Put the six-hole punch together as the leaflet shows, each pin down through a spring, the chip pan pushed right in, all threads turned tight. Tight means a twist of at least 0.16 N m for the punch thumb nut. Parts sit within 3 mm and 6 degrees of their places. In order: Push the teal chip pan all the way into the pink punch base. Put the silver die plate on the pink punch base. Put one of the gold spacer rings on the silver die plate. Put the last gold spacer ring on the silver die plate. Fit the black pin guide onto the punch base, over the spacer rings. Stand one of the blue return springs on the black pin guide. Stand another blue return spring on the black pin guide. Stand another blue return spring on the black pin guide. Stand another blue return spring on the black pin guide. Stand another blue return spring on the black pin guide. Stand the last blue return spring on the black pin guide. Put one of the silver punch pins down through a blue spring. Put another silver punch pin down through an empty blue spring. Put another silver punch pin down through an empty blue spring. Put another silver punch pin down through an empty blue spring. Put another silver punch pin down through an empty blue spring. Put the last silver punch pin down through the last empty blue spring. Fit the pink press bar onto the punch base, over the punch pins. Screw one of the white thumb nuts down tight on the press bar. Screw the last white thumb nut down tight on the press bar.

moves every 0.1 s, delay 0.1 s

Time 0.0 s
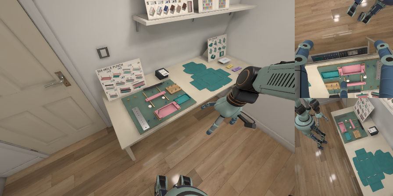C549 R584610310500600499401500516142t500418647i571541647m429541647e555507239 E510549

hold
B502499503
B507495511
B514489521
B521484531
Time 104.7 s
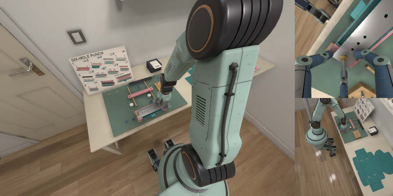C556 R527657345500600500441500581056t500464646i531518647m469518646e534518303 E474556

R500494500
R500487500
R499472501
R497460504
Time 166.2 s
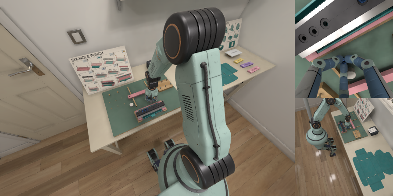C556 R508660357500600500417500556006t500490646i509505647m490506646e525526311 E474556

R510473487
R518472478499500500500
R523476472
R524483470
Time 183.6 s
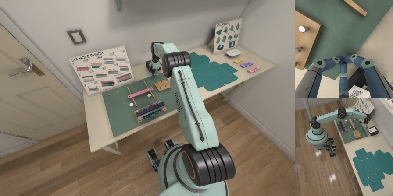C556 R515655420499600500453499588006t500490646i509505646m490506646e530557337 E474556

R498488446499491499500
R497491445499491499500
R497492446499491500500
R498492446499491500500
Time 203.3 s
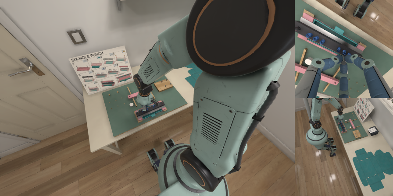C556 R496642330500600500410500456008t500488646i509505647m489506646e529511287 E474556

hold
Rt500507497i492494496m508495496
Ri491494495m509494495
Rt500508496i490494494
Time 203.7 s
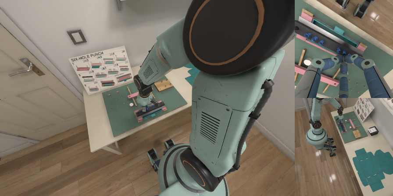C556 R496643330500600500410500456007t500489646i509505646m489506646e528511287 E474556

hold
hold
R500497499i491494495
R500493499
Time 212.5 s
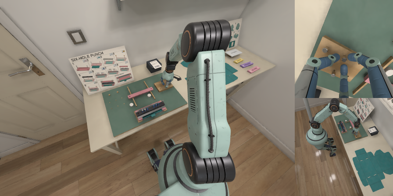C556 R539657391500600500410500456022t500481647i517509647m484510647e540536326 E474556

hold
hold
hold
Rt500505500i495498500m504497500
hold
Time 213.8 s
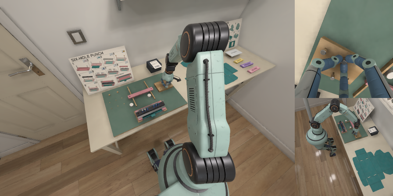C556 R539658390500600500410500456008t500488646i510506646m490506646e540537326 E474556

R500493500i489494494
R500482500
R495477491
R485479476
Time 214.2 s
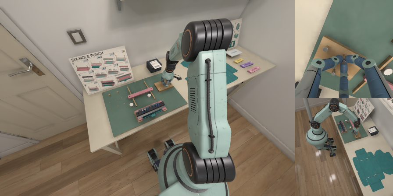C556 R538652389500600500410500456007t500489646i510506646m490506646e539533322 E474556

R476484466
R473488460
R473490459
R473491459
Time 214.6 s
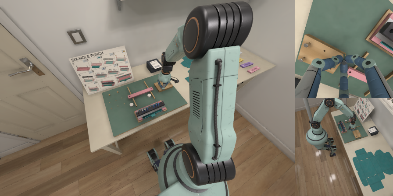C556 R527646373500600501410500456007t500489646i510506646m490506646e535522310 E474556

R472491459
R473491460
R473491459
R473491459
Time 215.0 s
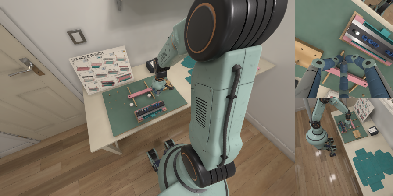C556 R515642354500600501410500456007t500489646i510506646m490506646e532515297 E474556

R473491459
R473491459
R475494463
R480499471
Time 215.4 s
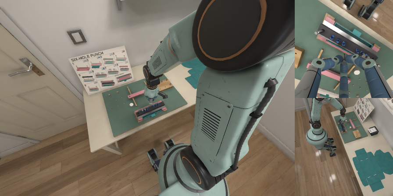C556 R504638337500600501410501456007t500489646i510506646m490506646e532510286 E474556

R487501481
R494501492i490493494
hold
R500500500
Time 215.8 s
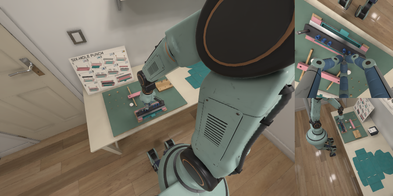C556 R500638332500600500410500456007t500489646i510506646m490506646e532510284 E474556

hold
hold
R500507500
R500513500499500500500
R500512500
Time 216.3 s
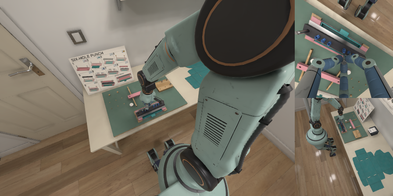C556 R500640332500600500410500455007t500489646i510506646m490506646e530511286 E474556

R500507500
hold
R500501500
hold
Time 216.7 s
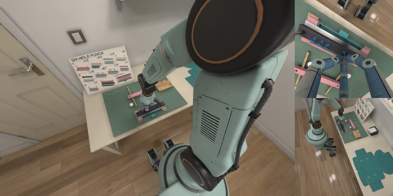C556 R500643331500600499410500456007t500489646i510506646m490506646e529511288 E474556

hold
hold
R500503500
R500507500501500500500
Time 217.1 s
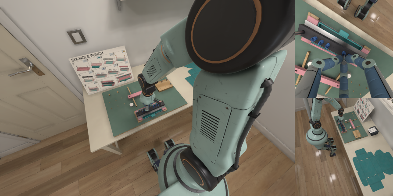C556 R500644332500600499410500456007t500489646i510506646m490506646e529511288 E474556

R500508501
R500507500
R500506500
R500505500
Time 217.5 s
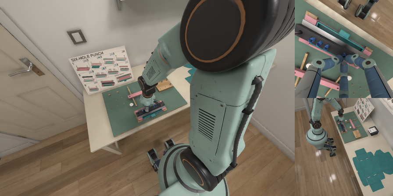C556 R500647332500600500410500455007t500489646i510506646m490506646e528513290 E474556

hold
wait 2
Rt500504498i495496497m505497497
Rt500501500i499500500m501500500
Rt500498500i502501500m498501500
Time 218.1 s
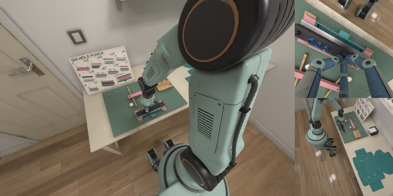C556 R500648332500600500410500456008t500488646i511506646m490506647e528513291 E474556

Rt500496500i503502500m497502500
Rt500494499i505503499m494503499
Rt500495500i504502500m495503500
hold
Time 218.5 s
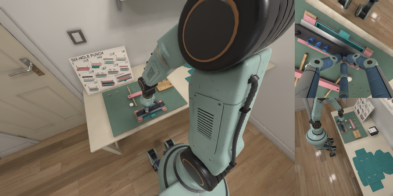C556 R500648332500600500410500455018t500483646i514509646m486508646e528513291 E474556

hold
R501495503500501500500
R503487508500503500500
R509487519500508500500
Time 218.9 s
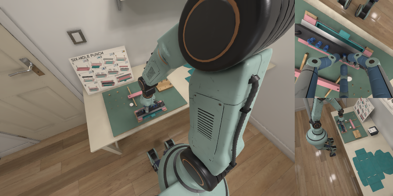C556 R501646333500600500410500457022t500481647i516509646m484510647e529512289 E474556

R516496535500515500500
R521503546500519500500
R522505549500520500500
R522504548500520500500
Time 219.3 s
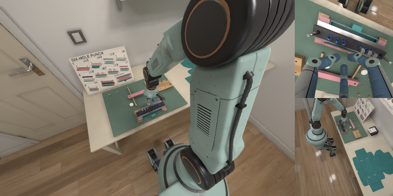C556 R508644348499600500402499478022t500481647i516509646m484510647e530516298 E474556

R522504549501521500500
R522505549501520500500
R522505548500520500500
R522505548500520499500
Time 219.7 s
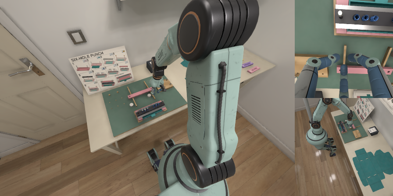C556 R517646370499600499400499509022t500481647i516509646m484510647e532524311 E474556

R522505549501520499500
R522505549501521500500
R522505548501521500500
R519507543501518500500
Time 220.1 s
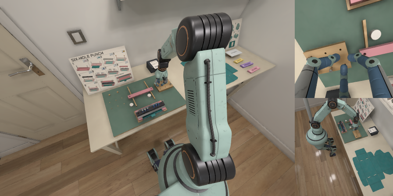C556 R527649391499600499408500540022t500481647i516509646m484510647e536535324 E474556

R515510533501513500500
R509510520501508500500
R503505508
R501500501501501500500
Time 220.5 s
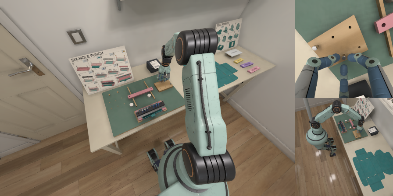C556 R533652404499600500417500555022t500481647i516509646m484510647e538543330 E474556

hold
R500500500
hold
hold
R499506500
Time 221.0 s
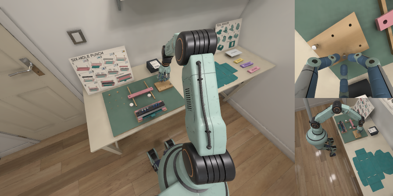C556 R533652404499600500417499556022t500481647i516509646m484510647e538543330 E474556

R499512500500500499500
R499513500
R499511500
hold
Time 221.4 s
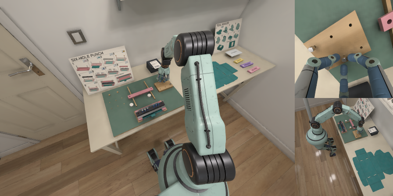C556 R532657404500600500417500556022t500481647i516509646m484510647e537545332 E474556

R500502500
hold
hold
Rt500505500i496498500m504497500
hold
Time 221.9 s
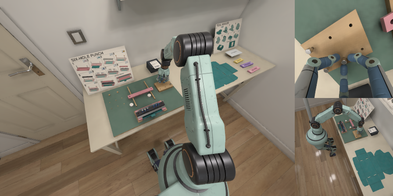C556 R532658404500600500417500556020t500482647i515509646m484509647e537546332 E474556

Rt500505500i496498500m504497500
Rt500505500i496497500m505498500
Rt500505500i496497500m505498500
Rt500503500i498499500m505497500
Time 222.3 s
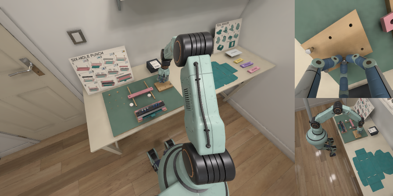C556 R532658404500600500417500556010t500488647i511507647m489507647e537546332 E474556

Rt500503498i496498497m504497497
Rt500506496i492495494m508495494
R500498500t500509495i488493493m511494493
R500487500i489494494
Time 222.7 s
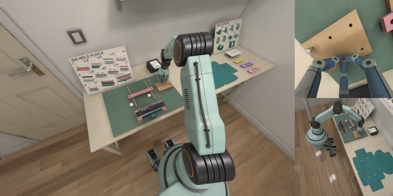C556 R532657404500600500417500556008t500489646i510506646m490506646e537545332 E474556

R499475497
R496472481
R493477463499500500500
R491483453
